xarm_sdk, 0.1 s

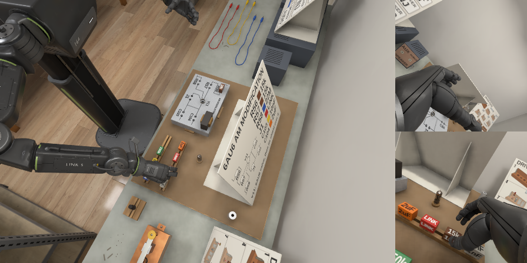R 549 -404 68, 21 27 -94, 97 -17 17, 31, tips 13 17 104, 20 61 106, 5 61 106, -9 34 55, -18 33 50. L 492 83 327, 17 -98 12, -97 -14 18, 81, tips 13 10 103, 18 -89 104, 3 -89 105, -11 -90 102, -24 -88 86. Base. Camera 714 -563 820, -12 40 -91, 97 23 -2
right.set_servo_cartesian([549.1, -404.0, 67.5, 169.6, -17.5, 83.4])
right.set_gripper_position(331)
right.move_thumb(12.8, 17.0, 104.4)
right.move_index(19.7, 61.3, 105.5)
right.move_middle(5.4, 60.7, 105.7)
right.move_ring(-8.8, 33.8, 55.2)
right.move_little(-18.2, 32.9, 49.9)
left.set_servo_cartesian([491.7, 83.1, 326.9, 57.1, -77.3, 41.9])
left.set_gripper_position(850)
left.move_thumb(12.6, 10.3, 103.3)
left.move_index(17.8, -89.0, 104.3)
left.move_middle(3.3, -89.5, 105.3)
left.move_ring(-10.6, -90.1, 102.1)
left.move_little(-23.6, -87.9, 85.8)
base.move(0.0, 0.0, 0.0)

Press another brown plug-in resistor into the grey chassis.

right.set_servo_cartesian([549.8, -401.8, 52.7, 169.4, -17.9, 82.9])
right.set_gripper_position(247)
right.move_thumb(12.8, 21.0, 104.4)
right.move_index(19.8, 55.3, 105.5)
right.move_middle(5.4, 54.7, 105.7)
right.move_ring(-8.8, 33.8, 54.8)
right.move_little(-18.0, 32.9, 49.1)
left.set_servo_cartesian([491.5, 83.0, 327.0, 56.8, -77.3, 42.3])
base.move(0.2, 0.0, 0.0)
